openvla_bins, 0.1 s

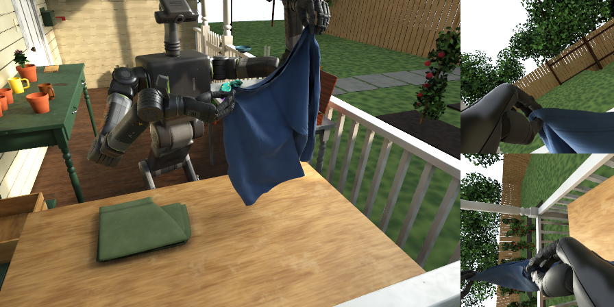R -6 -172 862, 72 -55 43, 67 71 -22, 0, tips 16 51 120, 28 55 126, 4 57 125, -13 51 122, -28 53 109. L 251 -375 917, 9 99 -12, -27 14 95, 0, tips 15 -48 121, 23 -58 127, 5 -58 125, -13 -50 122, -28 -52 109. Base. Camera 756, 0 -87 -50

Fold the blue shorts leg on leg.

126 124 125 119 133 129 0 128 128 128 128 128 128 128 128 128 128 128 128 128 128 128 129 130 130 128 128 129 0 128 128 128 128 128 128 128 128 128 128 128 128 128 128 128 128 128 128
